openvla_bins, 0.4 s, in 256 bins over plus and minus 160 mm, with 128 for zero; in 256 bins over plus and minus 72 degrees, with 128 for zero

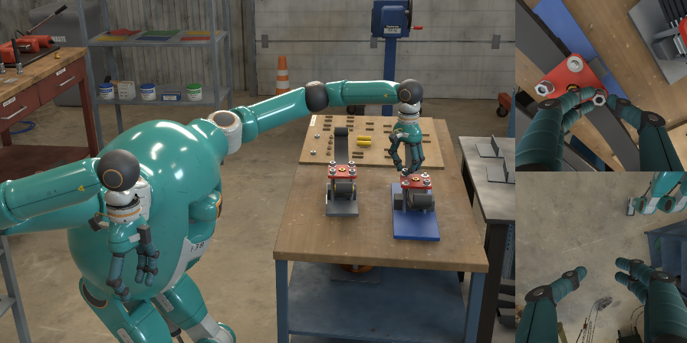R -227 211 1138, 3 91 41, 42 -39 82, 40, tips 0 -29 145, 12 28 146, -12 28 146. L 436 -10 1821, 3 91 42, -66 -29 69, 16, tips 0 17 145, 12 -16 146, -12 -17 146. Base. Camera 886, -4 -91 -41

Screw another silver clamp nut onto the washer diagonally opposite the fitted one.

128 128 128 128 128 128 82 128 128 128 128 128 128 128 128 128 128 128 128 128 129 128 0 128 121 125 128 134 126 128 133 126 128 128 128
